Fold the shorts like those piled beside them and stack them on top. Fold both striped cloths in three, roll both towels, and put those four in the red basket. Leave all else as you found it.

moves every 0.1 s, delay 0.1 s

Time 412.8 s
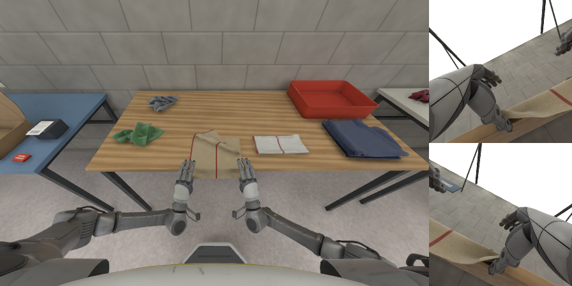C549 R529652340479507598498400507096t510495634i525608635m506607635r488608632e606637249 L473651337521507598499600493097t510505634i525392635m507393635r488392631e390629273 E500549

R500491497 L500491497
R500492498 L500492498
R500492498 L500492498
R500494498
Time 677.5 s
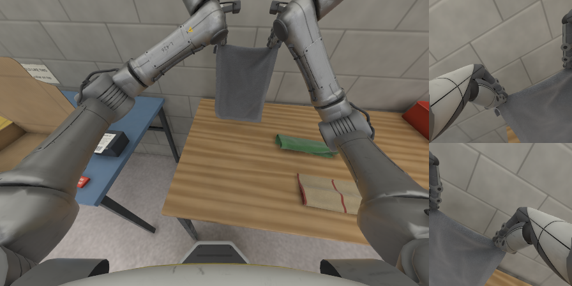C549 R552542406491590543515459590000t518547633i526553635m504555637r489551631e593576325 L506542412520590540490542410000t518451634i525444636m506441635r489449631e427555334 E500549

Rt504530484 Lt504468483
Rt504530484 Lt504468483
Rt504530484 Lt504468483
Rt504530484 Lt504468483
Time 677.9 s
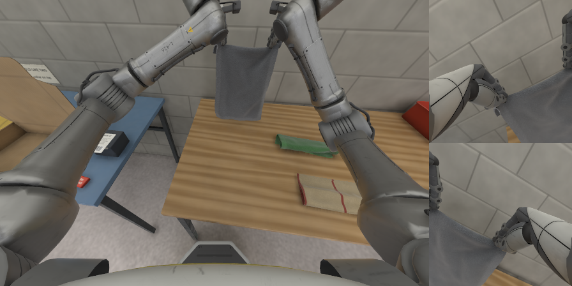C549 R552542406491590543515459590000t518547633i526553635m504555637r489551631e593576325 L506542412520590540490542410000t518451634i525444636m506441635r489449631e427555334 E500549

Rt504530484 Lt504468483
Rt504530484 Lt504468483
Rt504530484 Lt504468483
Rt504530484 Lt504468483
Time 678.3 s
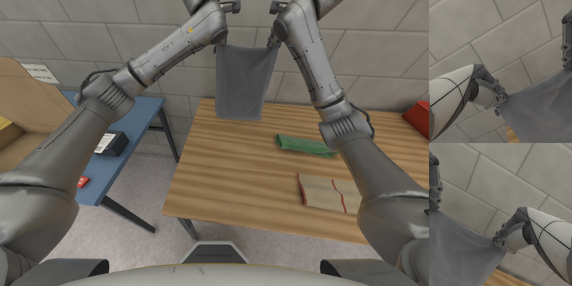C549 R552542406491590543515459590000t518547633i526553635m504555637r489551631e593576325 L506542412520590540490542410000t518451634i525444636m506441635r489449631e427555334 E500549

Rt504530484 Lt504468483
Rt504530484 Lt504468483
Rt504530484 Lt504468483
Rt504530484 Lt504468483
Rt504530484 Lt504468483
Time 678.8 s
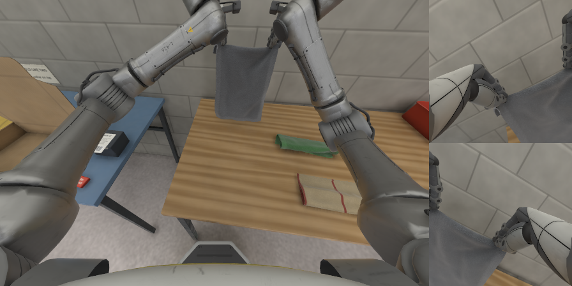C549 R552542406491590543515459590000t518547633i526553635m504555637r489551631e593576325 L506542412520590540490542410000t518451634i525444636m506441635r489449631e427555334 E500549

Rt504530484 Lt504468483
Rt504530484 Lt504468483
Rt504530484 Lt504468483
Rt504530484 Lt504468483
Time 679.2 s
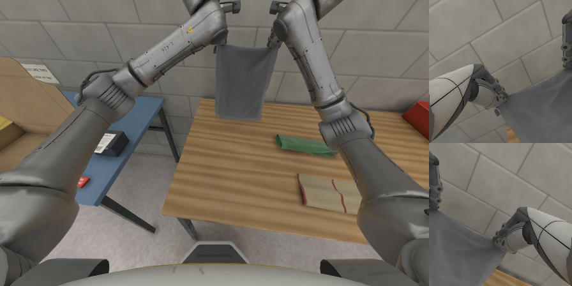C549 R552542406491590543515459590000t518547633i526553635m504555637r489551631e593576325 L506542412520590540490542410000t518451634i525444636m506441635r489449631e427555334 E500549

Rt504530484 Lt504468483
Rt504530484 Lt504468483
Rt504530484 Lt504468483
Rt504530484 Lt504468483
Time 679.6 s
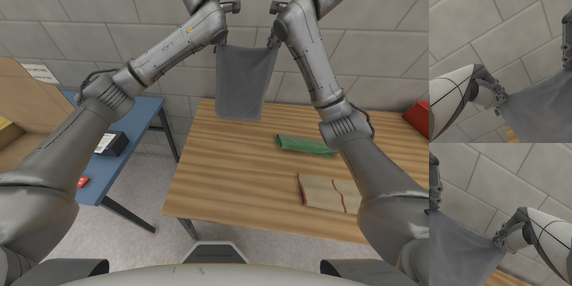C549 R552542406491590543515459590000t518547633i526553635m504555637r489551631e593576325 L506542412520590540490542410000t518451634i525444636m506441635r489449631e427555334 E500549

Rt504530484 Lt504468483
Rt504530484 Lt504468483
Rt504530484 Lt504468483
Rt504530484 Lt504468483
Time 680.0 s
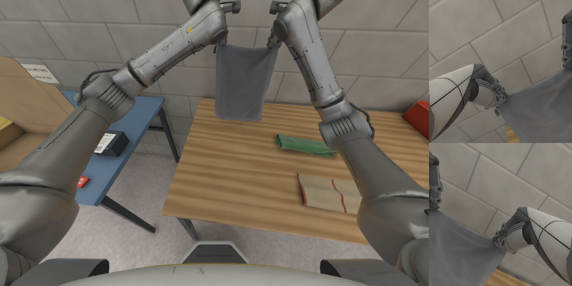C549 R552542406491590543515459590000t518547633i526553635m504555637r489551631e593576325 L506542412520590540490542410000t518451634i525444636m506441635r489449631e427555334 E500549

R499499499t504530484 L499499499t504468483
R498499500t504530484 L498499500t504468483 B499500499
R496499503t504530484 L496499502500499500500t504468483 B497500498
R494498505t504530484 L494499504t504468483 B495500496
R492498507501499499500t504530484 L492498505500499500500t504468483 B493500495
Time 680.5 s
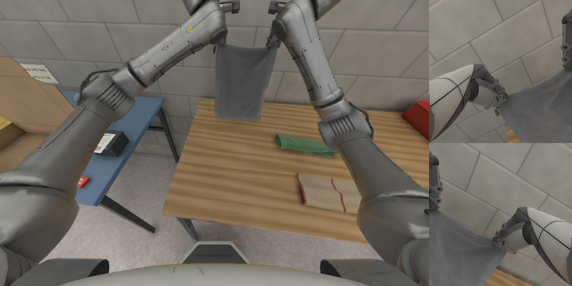C549 R551542407491590543515459590000t518547633i526553635m504555637r489551631e593576325 L505542413520590540491542410000t518451634i525444636m506441635r489449631e426555334 E500549

R490498509t504530484 L490498507500499500500t504468483 B491500494
R489499512500498500500t504530484 L488498509500498500500t504468483 B489500493
R488499514t504530484 L487499511500498500500t504468483 B487500491
R487499515501498500500t504530484 L486499512501498500500t504468483e496496500 B486500490
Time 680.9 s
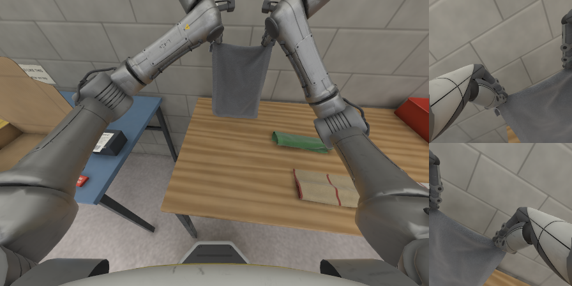C549 R547542412491590543513459590000t518547633i526553635m504555637r489551631e589574327 L501542417519590540492542409000t518451634i525444636m506441635r489449631e425555334 E500549

R485499516501498500500t504530484 L485499513501498500500t504468483 B485500490
R484498517500498500500t504530484 L483498514500498500500t504468483 B485500490
R483498518500498500500t504530484 L483499515500498500500t504468483 B484500489
R483499519501498500500t504530484 L482499515500497500500t504468483 B483500488
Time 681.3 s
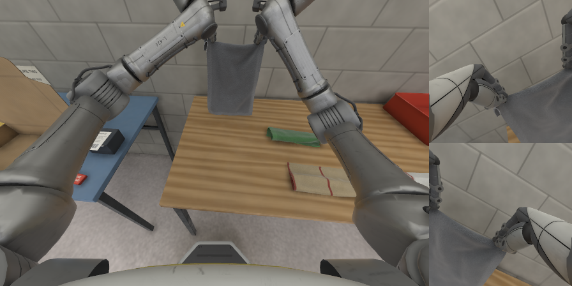C549 R541542419490590542511459590000t518547633i526553635m504555637r489551631e584572330 L495542423518590540495541409000t518451634i525444636m506441635r489449631e423554334 E500549

R483499518501498500500t504530484 L483499514501497500500t504468483 B483500488
R484498517501498500500t504530484 L483498514501497500500t504468483 B483500488
R483498517501497500500t504530484 L482498514t504468483 B483500488
R484499517t504530484 L483499513500498500500t504468483 B484500489
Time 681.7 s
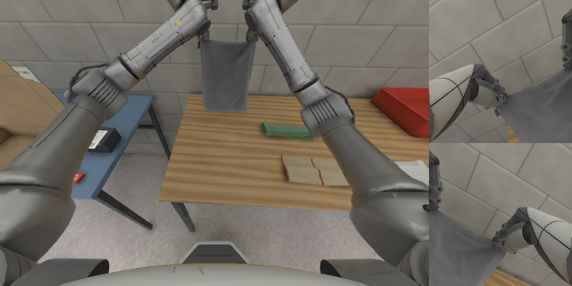C549 R534542427489590542508458591000t518547633i526553635m504555637r489551631e578568333 L488542430516590541498542409000t518451634i525444636m506441635r489449631e422553334 E500549

R485499516501498500500t504530484 L484499512500498500500t504468483 B485500490
R485499514t504530484 L486499511501498500500t504468483 B486500491
R487499513500498501500t504530484 L487499510501498500500t504468483 B487500491
R488498510t504530484 L488498508500498500500t504468483 B489500492
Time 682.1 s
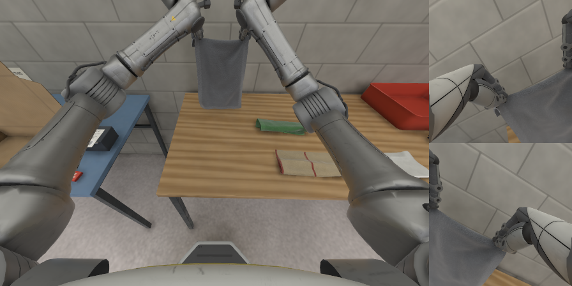C549 R528542434488590542505458591000t518547633i526553635m504555637r489551631e572564334 L482542435515590542500542409000t518451634i525444636m506441635r489449631e422552334 E500549

R490499509501499500500t504530484 L490498507t504468483 B491500493
R492499507501499500500t504530484 L492499506500499500500t504468483 B492500495
R494500505t504530484 L494500504t504468483 B494500496
R496499502t504530484 L496499501501499500500t504468483 B496500497
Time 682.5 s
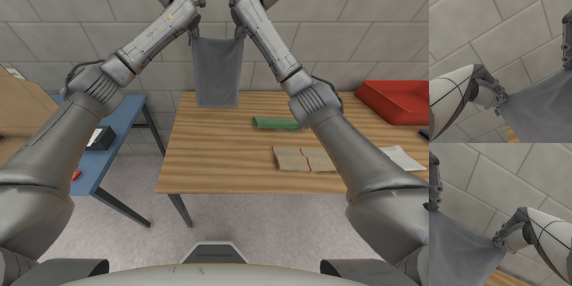C549 R524542439486590542504458591000t518547633i526553635m504555637r489551631e568561334 L478542439515590541502542409000t518451634i525444636m506441635r489449631e422551334 E500549

R498498500t504530484 Lt504468483
Rt504530484 Lt504468483
Rt504530484 Lt504468483
Rt504530484 L500499499t504468483
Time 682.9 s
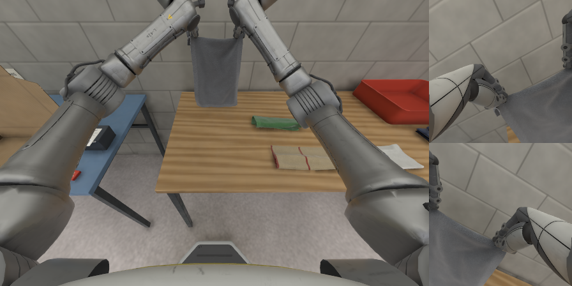C549 R523542439486590542504458591000t518547633i526553635m504555637r489551631e567561334 L477542439514590542503542409000t518451634i525444636m506441635r489449631e422551333 E500549

Rt504530484 Lt504468483
Rt504530484 Lt504468483
Rt504530484 Lt504468483
Rt504530484 Lt504468483
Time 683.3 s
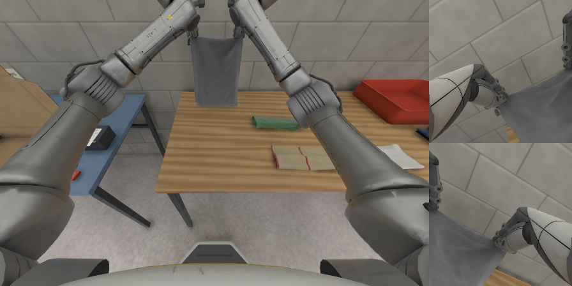C549 R523542439486590542504458591000t518547633i526553635m504555637r489551631e567561334 L477542439514590542503542409000t518451634i525444636m506441635r489449631e422551333 E500549

Rt504530484 Lt504468483
Rt504530484 Lt504468483
Rt504530484 Lt504468483
Rt504530484 Lt504468483
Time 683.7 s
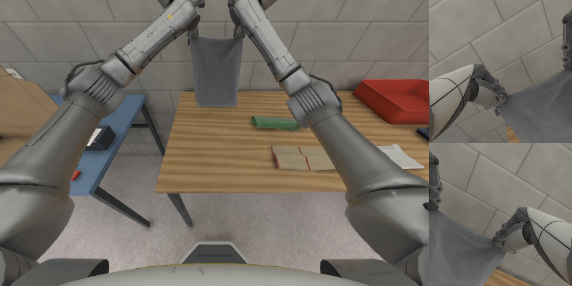C549 R523542439486590542504458591000t518547633i526553635m504555637r489551631e567561334 L477542439514590542503542409000t518451634i525444636m506441635r489449631e422551333 E500549

Rt504530484 Lt504468483
Rt504530484 Lt504468483
Rt504530484 Lt504468483
Rt504530484 Lt504468483
R500500498t504530484e499499500 L500500498t504468483e502499500
Rt504530484e499498499 Lt504468483e501498500
Rt504530484e500496499 Lt504468483e501497500
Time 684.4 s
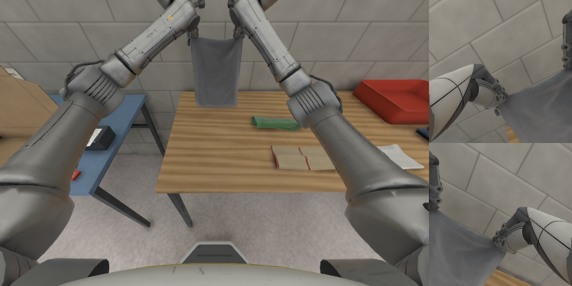C549 R523543439486590542504458591000t518547633i526553635m504555637r489551631e567561334 L477543439514590542503542409000t518451634i525444636m506441635r489449631e422551333 E500549

Rt504530484e500495498 Lt504468483e501495500
Rt504530484e500495498 Lt504468483e500495499
Rt504530484e500494498 Lt504468483e500493499
Rt504530484e501494498 Lt504468483e500494499
